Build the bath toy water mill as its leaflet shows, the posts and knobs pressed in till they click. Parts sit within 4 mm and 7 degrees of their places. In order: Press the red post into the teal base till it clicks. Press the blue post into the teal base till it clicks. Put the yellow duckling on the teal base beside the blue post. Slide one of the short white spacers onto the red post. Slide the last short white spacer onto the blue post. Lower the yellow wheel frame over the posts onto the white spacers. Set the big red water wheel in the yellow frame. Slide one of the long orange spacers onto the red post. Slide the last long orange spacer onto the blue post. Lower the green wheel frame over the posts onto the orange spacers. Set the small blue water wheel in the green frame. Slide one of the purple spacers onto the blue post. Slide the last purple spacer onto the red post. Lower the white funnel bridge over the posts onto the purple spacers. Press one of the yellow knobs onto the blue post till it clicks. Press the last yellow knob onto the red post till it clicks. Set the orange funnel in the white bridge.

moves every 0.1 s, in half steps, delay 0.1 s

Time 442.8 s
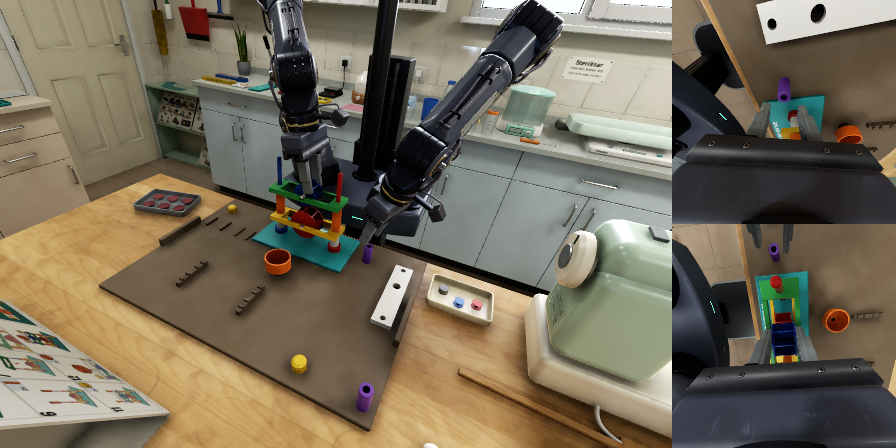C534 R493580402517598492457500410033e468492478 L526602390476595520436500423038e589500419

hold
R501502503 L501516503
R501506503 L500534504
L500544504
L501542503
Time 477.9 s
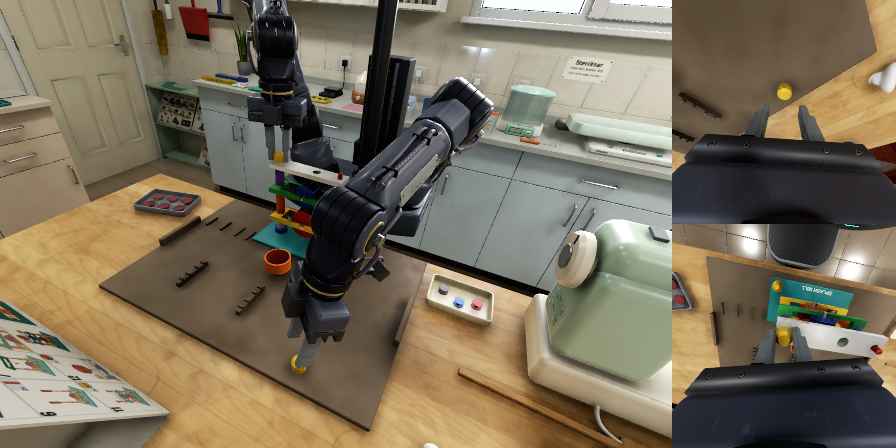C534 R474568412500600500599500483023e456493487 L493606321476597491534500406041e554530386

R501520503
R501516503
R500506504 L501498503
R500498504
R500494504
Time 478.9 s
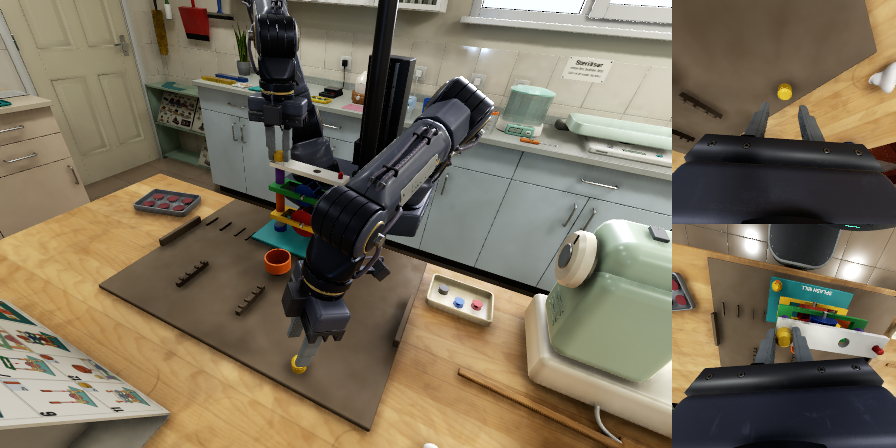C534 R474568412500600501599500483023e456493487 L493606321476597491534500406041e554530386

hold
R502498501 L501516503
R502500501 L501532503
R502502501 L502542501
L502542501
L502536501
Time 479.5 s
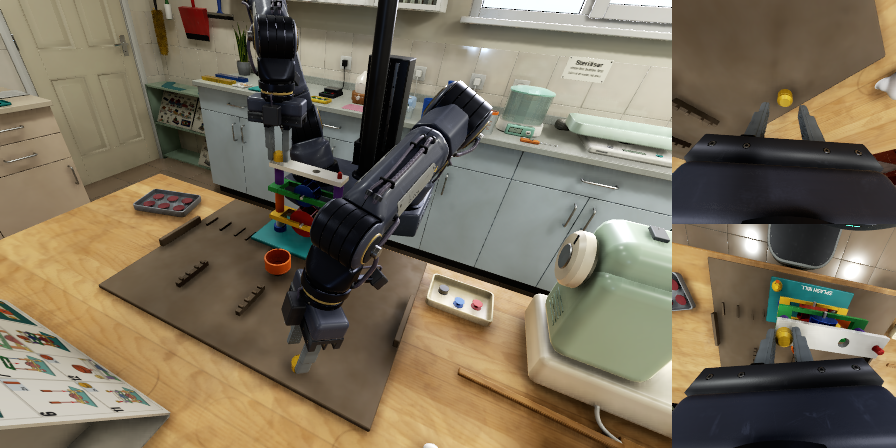C534 R473569412500600501599500483023e456493487 L493613321476597491534500406041e554533385

R503498502 L502522501
L502510501
hold
hold
R503498502501500498513 L501498503500500500460
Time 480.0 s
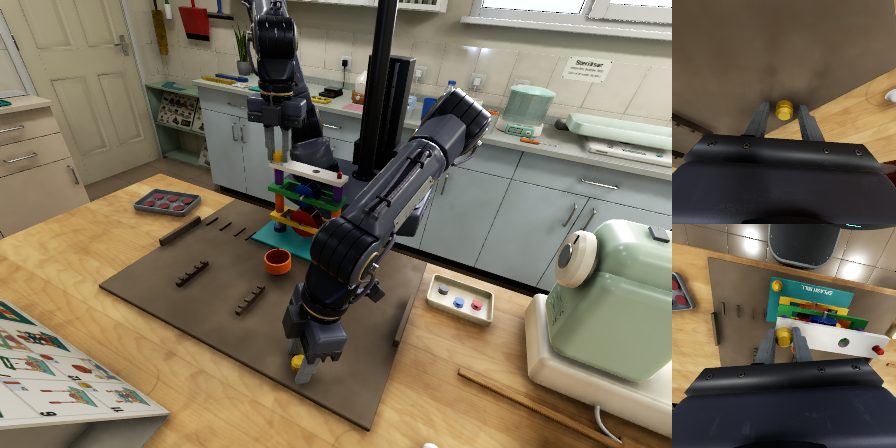C534 R473569412500600500599500483023e456493487 L493618321476597491534500406041e554534384

L501498503500500500460
L502498501500500500460
hold
L501498503500500500469
hold
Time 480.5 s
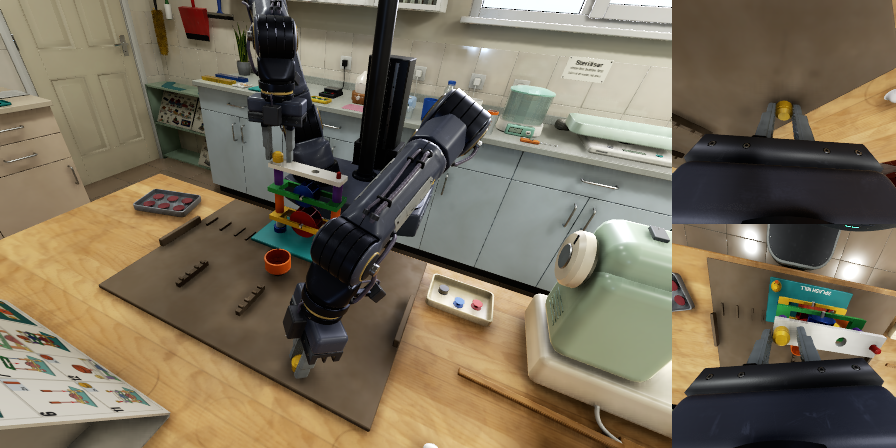C534 R474568412501600501599500483036e456493487 L494618321476597491534500406022e554534384

hold
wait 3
R496486476 L501474503
R491478450499498502538e515504457 L503448511
R487486426496488502500 L507432535
R485500413493480500500 L512430564
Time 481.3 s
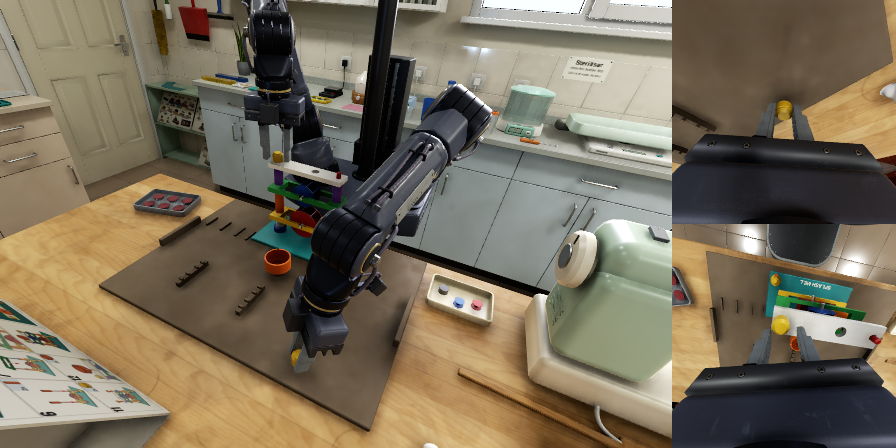C534 R472566407500600501599500484036e457493483 L494613321476597491535500406022e555532385

R480518403488472500500 L514430579e540428546
R479530400486466500500 L516432585
R485540406486462500500 L517434586
R491546419487462499500 L516434588
R501554442487462499500 L516434588
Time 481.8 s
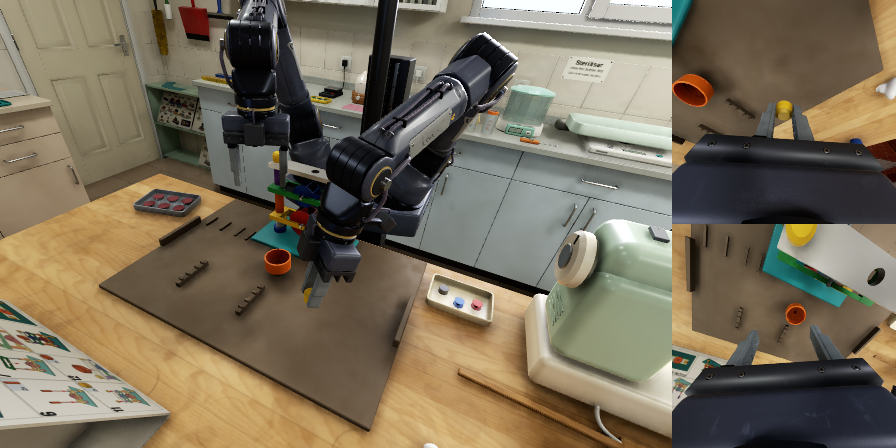C534 R468573380502600491599500513074e458501461 L497594343475596490535500406022e566510402

R512562465485464498500 L515434587
R526574485486462496500 L516430588
R531578500487464494500 L518432589
R533578511487466494500 L516432588
R532568513489470495500 L516434588
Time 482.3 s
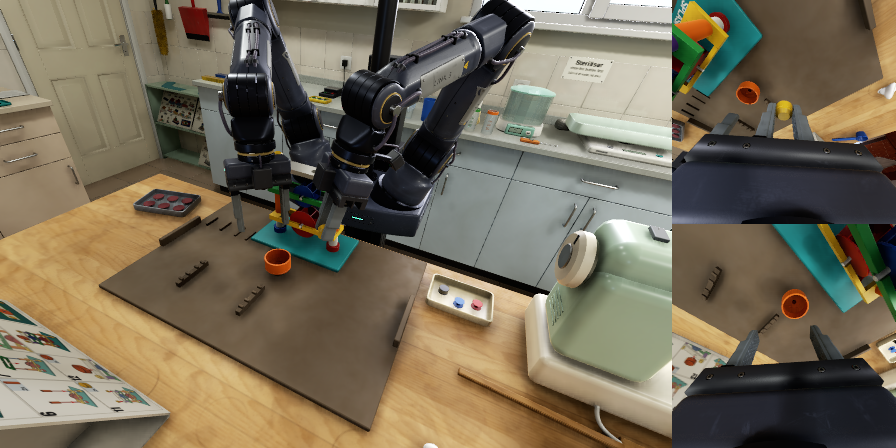C534 R472589373508598483591500542074e455505456 L501578363475596490535500406022e575500415

R524550510493476496500 L516434588
R515530507495486497500 L516436585
R507514507497494498500 L516434585
L514438579
L511458566
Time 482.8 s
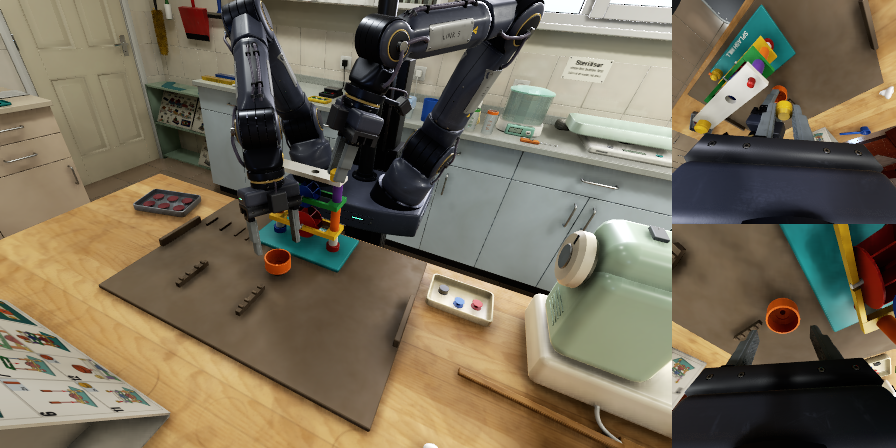C534 R478601375515597479582500558074e452507455 L505561385476597491535500406022e585494432

R500498500 L509480550
L507504530
L503520514
L500518504
hold
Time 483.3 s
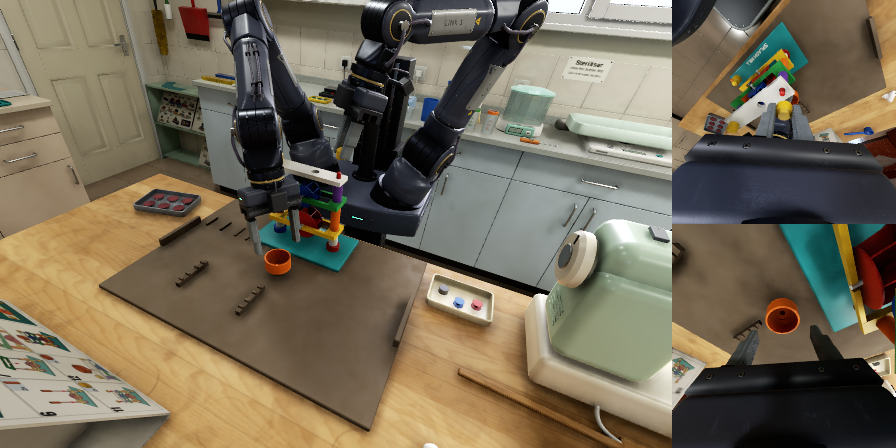C534 R478601375515597479582500557074e452507455 L507558396476597491534500406022e590493438

hold
hold
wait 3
L500514504
L497526508
L497528508
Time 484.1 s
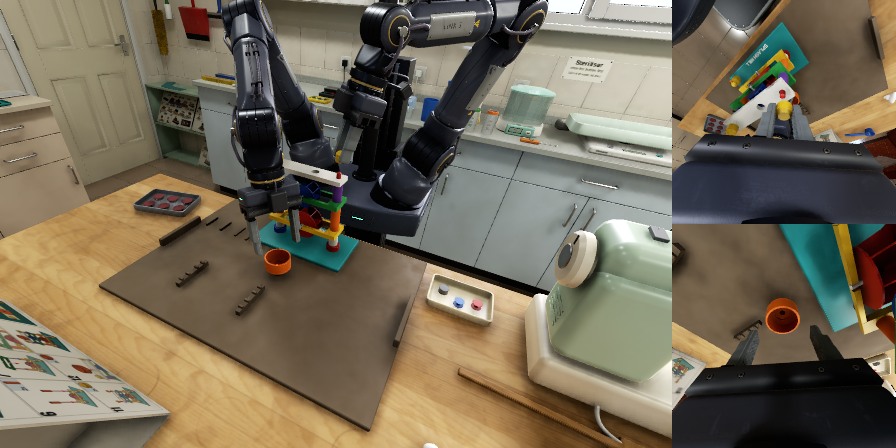C534 R478601375515597479582500557074e452507455 L507560396476597491534500406022e590493438

L500522504
L501520503
L501516503
hold
L501504503
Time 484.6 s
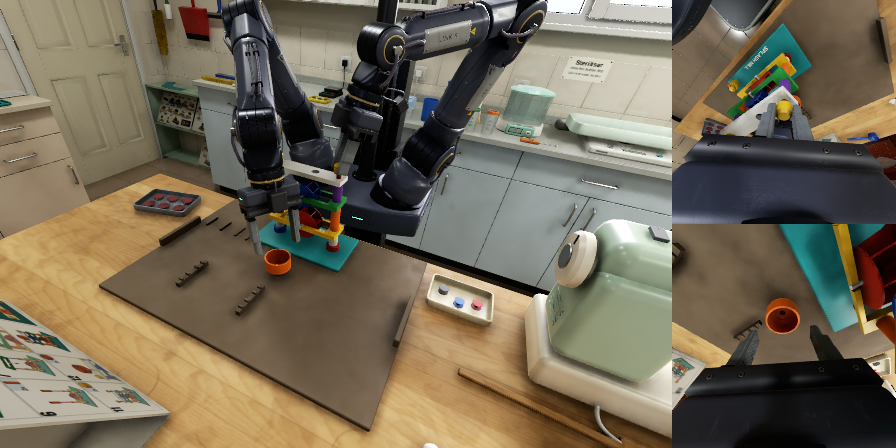C534 R478601375515597479582500557074e452507455 L506566396476597491534500406022e589493437

hold
hold
L501506503
L501514503
L501518503
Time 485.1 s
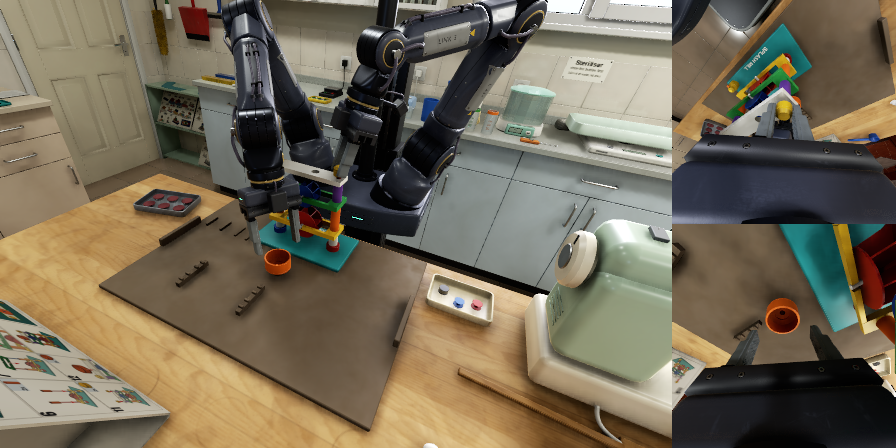C534 R478601375515597479582500557074e452507455 L506568396476597491534500406022e589493436

L501516503
L501518503
hold
L502508504
L502502504
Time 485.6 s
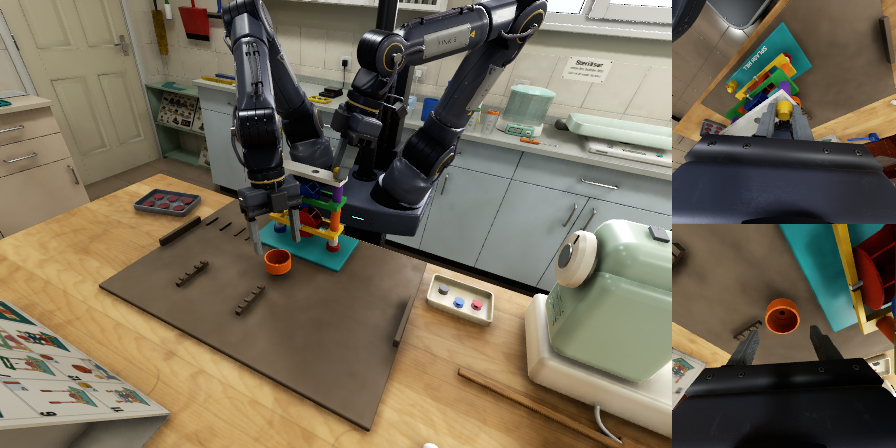C534 R478601375515597479582500557074e452507454 L506568396475596490535500406022e589493436

L501496503
L501492503
L500490504
hold
hold
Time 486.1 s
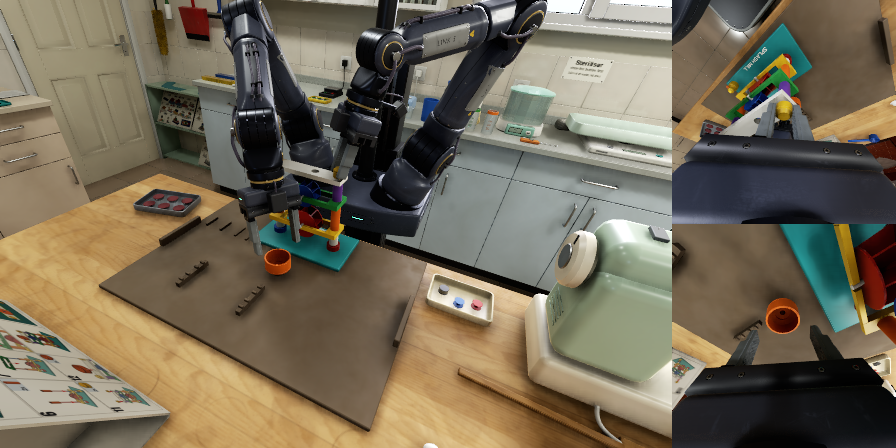C534 R477601375515597479582500557074e452507455 L506568397476597491535500406022e589494436

L502494501
hold
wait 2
R499516502 L501498503
R497534501 L501502503
R497544501
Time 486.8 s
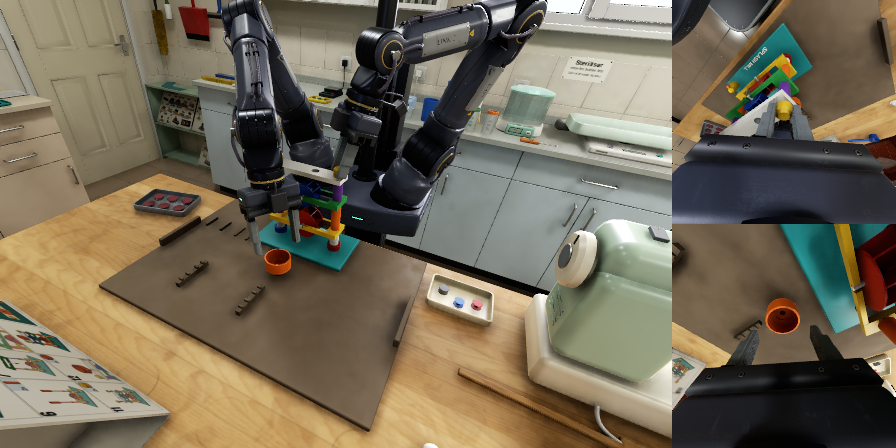C534 R477602375515597479582500557074e452507454 L506568396476597491534500406022e589493436

R499542502
R501534503
R501522503
R501510503
hold
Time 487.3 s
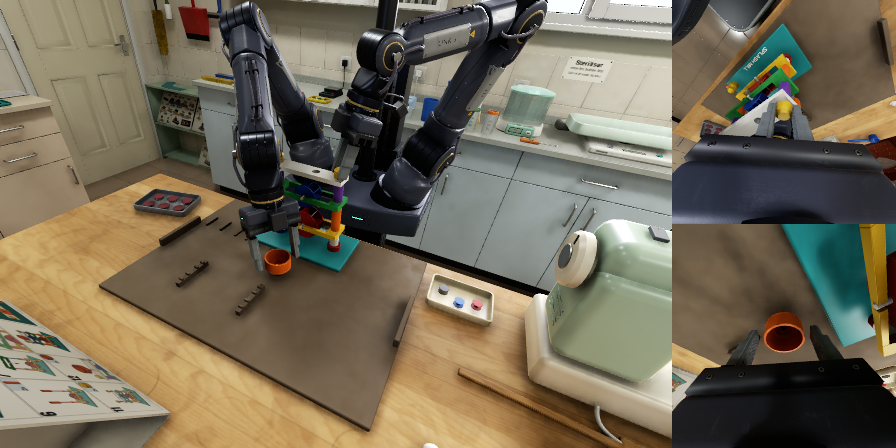C534 R477612375515597479582500557074e451511450 L507568396476597491535500406022e589493436

R499500502
R499498502500498500460 L498498503500500500513
R499498502500498500460
R501498503500500500460
hold
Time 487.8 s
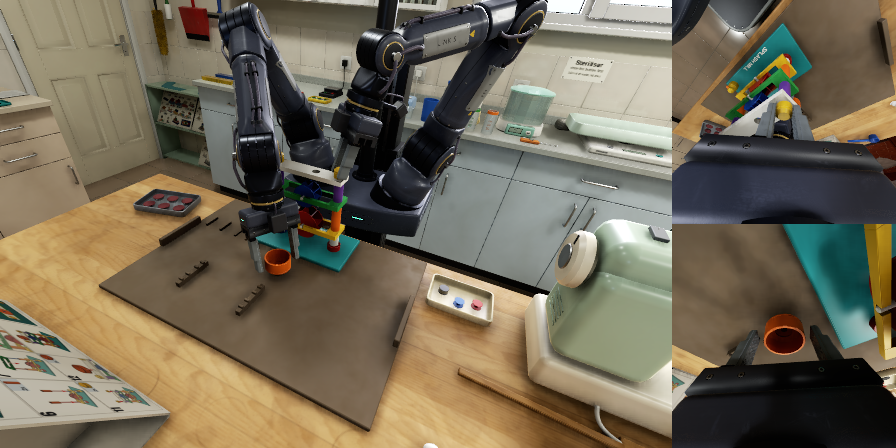C534 R477612375515597479581500558074e451511450 L507568396476597491535500406022e589493436

hold
R499498502500500500460
R499498502500500500490
R502498501500500500490
R502498501500500500490
hold
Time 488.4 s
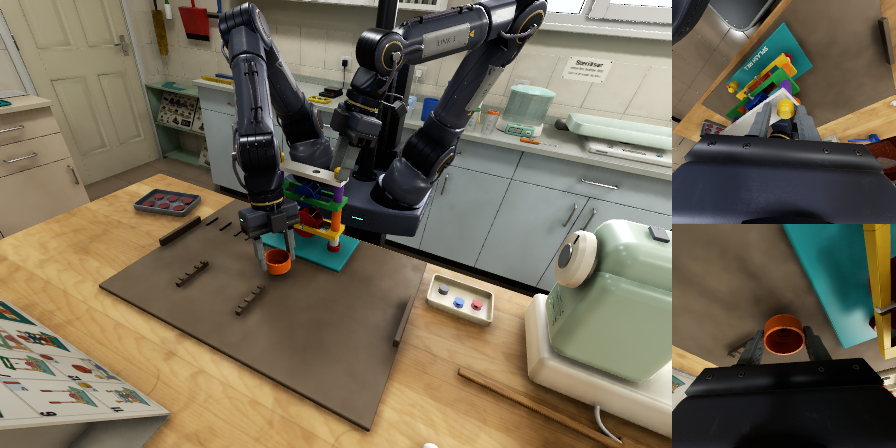C534 R477612375515597479582500558054e451511449 L506568396476597491534500406035e589493436

hold
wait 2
R501470503 L519490507
R501440503 L539480510
R501408503 L558480501
R501394503 L566490484
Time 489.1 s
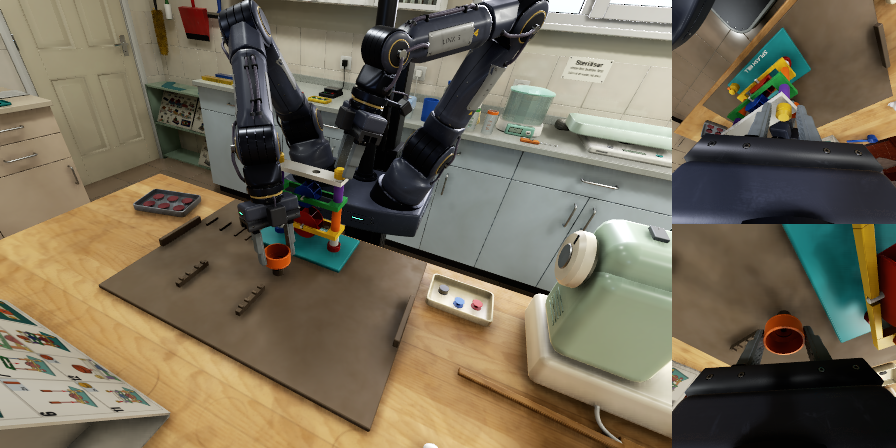C534 R477606375515597479582500558054e451509452 L510566397476597491535500406035e592493439

R504384505 L566504466
R509384512 L559514454
R520392529 L542516458
R530402547 L526510474
R539412562 L512504489
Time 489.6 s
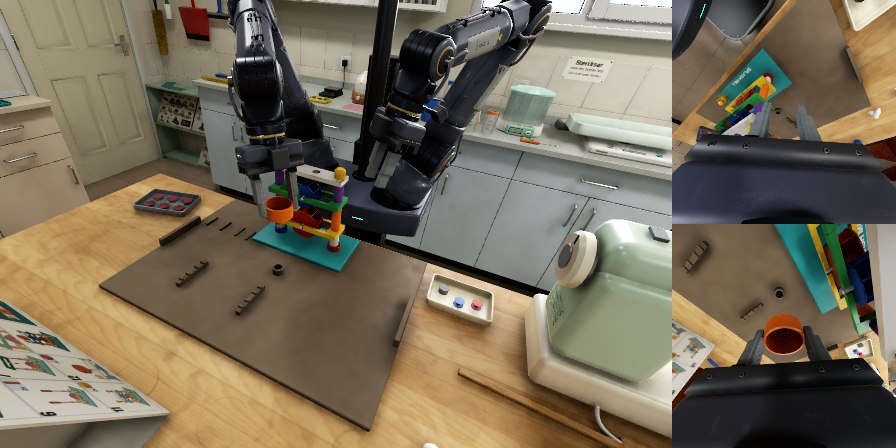C534 R479578378515597479582500558054e453501464 L525567389476597491534500406035e597494445

R546418573
R550426576 L502498501
R547430572
R540448560
R530470547
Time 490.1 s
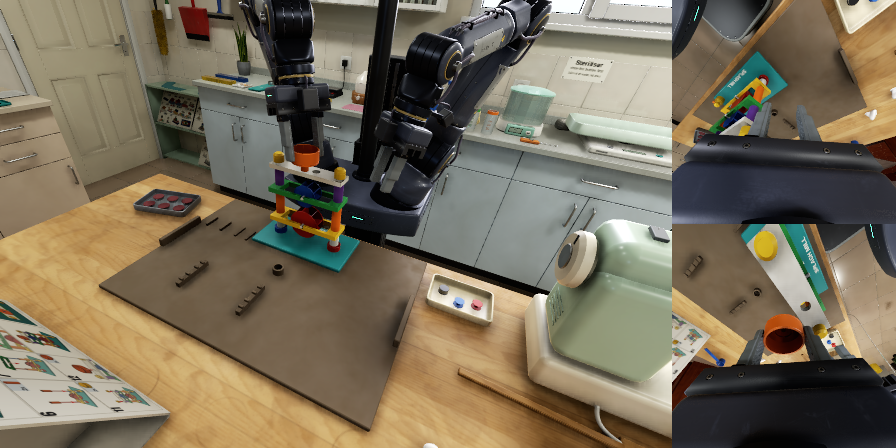C534 R490557395515597479582500558054e455494481 L527568387476597491534500406035e596494445

R518500528
R509518512
R503518507
hold
hold
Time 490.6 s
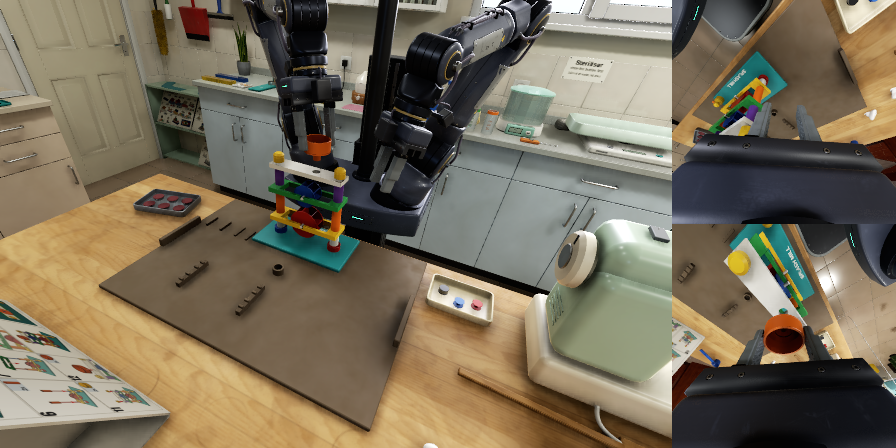C534 R495556402515597480582500558054e456493486 L527568387476597491534500406035e596494445

hold
hold
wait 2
R499514502
R499528502
R501530503
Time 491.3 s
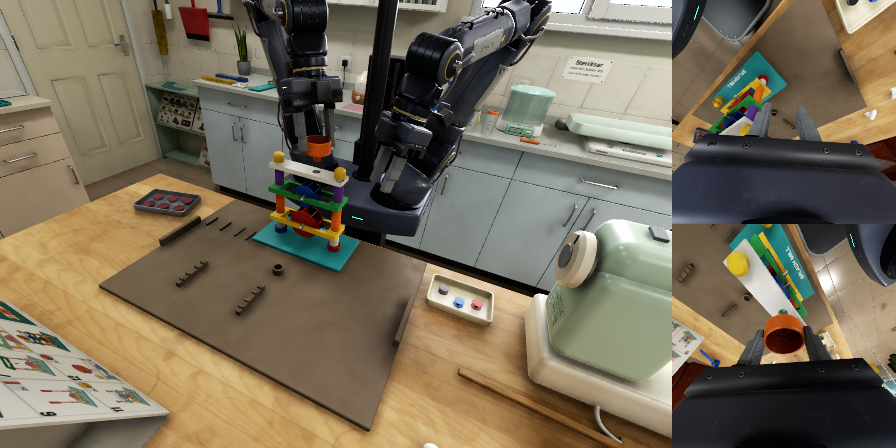C534 R495558402515597480582500558054e456493486 L527568387476597491534500406035e596494445

R501524503
R501518503
R501516503
hold
hold
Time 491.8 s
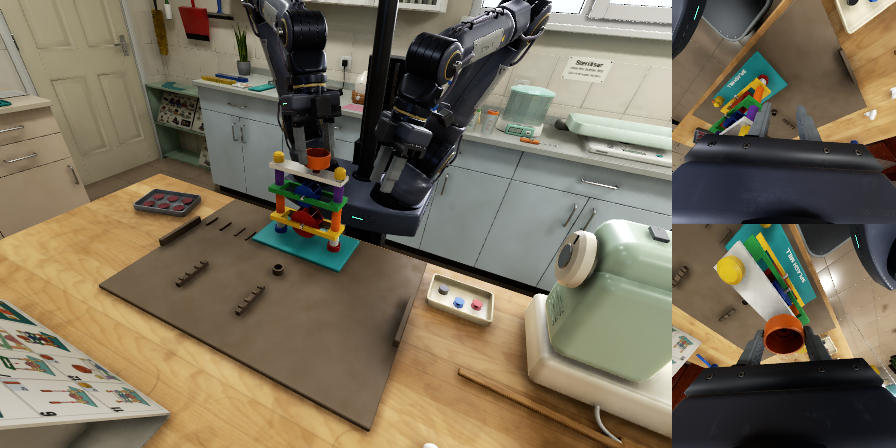C534 R495564402515597480582500558054e455493485 L527568387476597491534500406035e596494445

hold
R499504502
R499510502
R501512503
R501510503500500500513
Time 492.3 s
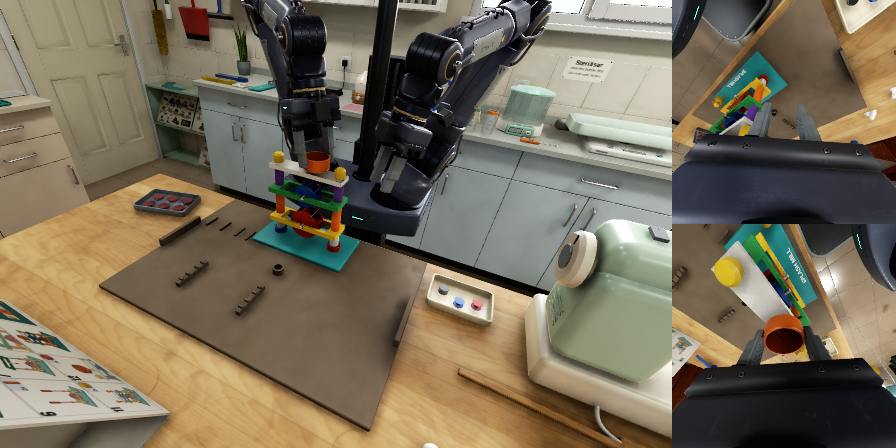C534 R495566402515597479582500558054e455493485 L527568387476597491534500406035e596494445

hold
hold
hold
hold
hold
R499470502 L505496480
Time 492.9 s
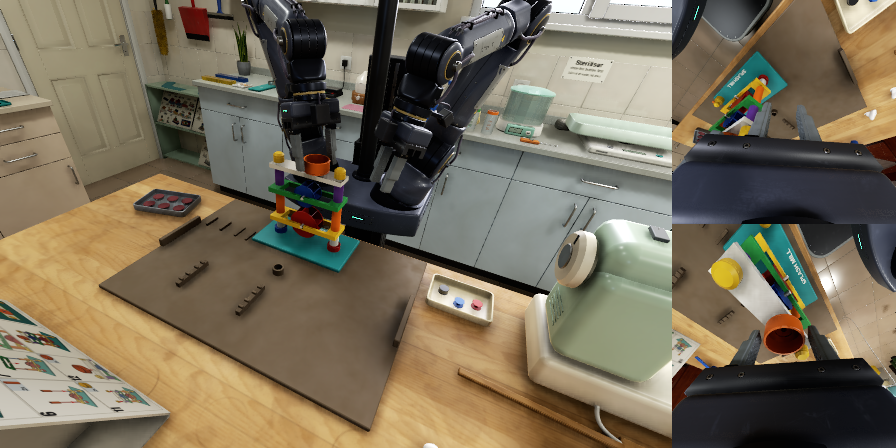C534 R495567402515597480582499558067e455493484 L527568387476597491534500406035e596494445

R491444504 L512494454
R470436507 L517492431
R445450513 L517492423
R417478519 L514494436
R398504524 L509496459
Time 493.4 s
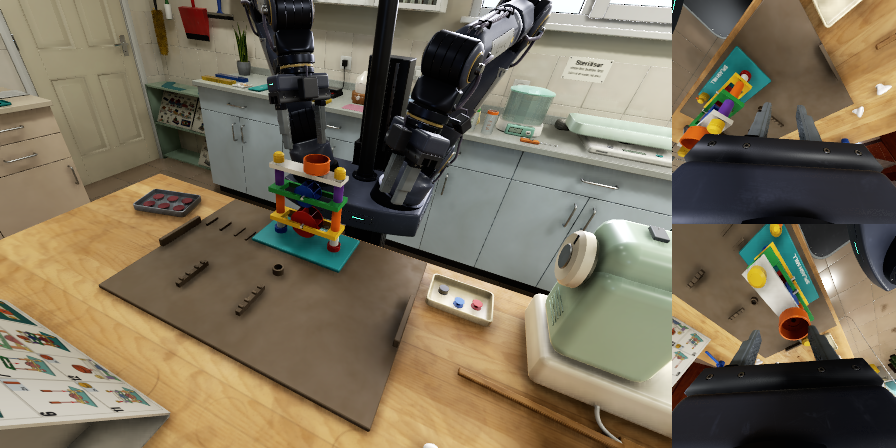C534 R487555403515597479582500558067e454493489 L530567372476597491534500406035e593494438

R387522526 L506496483
R391526524 L502498497
R391526524
R391526524
R392524522
